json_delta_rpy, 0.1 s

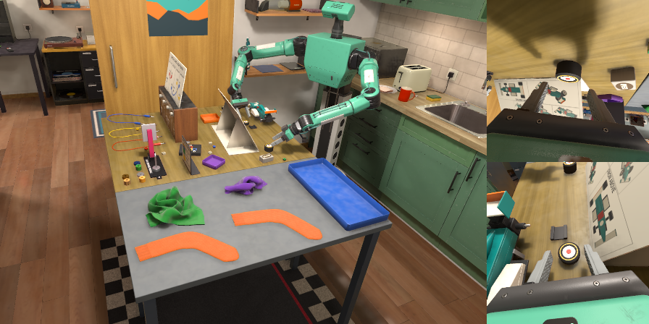R 624 -242 49, 24 75 -62, 95 -30 0, 57. L 770 129 64, 42 -63 -65, 84 54 2, 71. Base. Camera 2180 1169 954, -64 -57 -51, -69 72 6

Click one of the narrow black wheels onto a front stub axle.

{"right": {"position": {"x": 2.0, "y": 3.8, "z": -6.7}}}
